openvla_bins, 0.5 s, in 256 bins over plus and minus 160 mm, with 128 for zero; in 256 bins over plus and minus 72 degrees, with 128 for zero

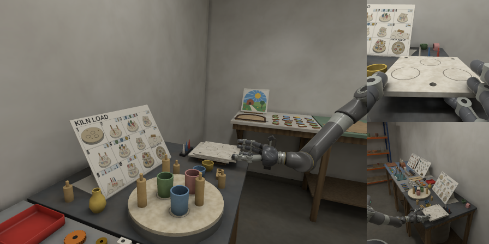R 273 145 1009, -92 -11 37, 39 -20 90, 128, tips 0 -77 176, 30 74 178, 0 75 178, -30 39 178. Base. Camera 441, 2 -97 -24

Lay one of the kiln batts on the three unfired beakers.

128 114 124 131 126 135 216 128 128 128 128 128 128 128 128 128 128 127 128 128 128 128
